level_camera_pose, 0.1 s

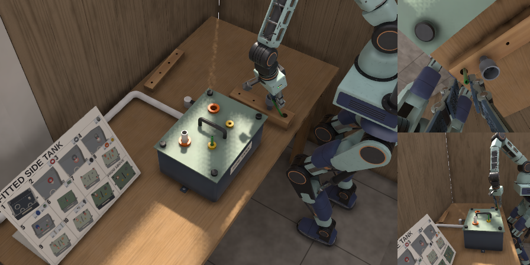R 271 1169 1091, 30 94 19, -54 0 84, 22. Base. Camera 1324, -1 78 63, 100 1 0
R568792523530594519446500584022 B500500500

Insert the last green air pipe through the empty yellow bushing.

R567790522532592521446500584022
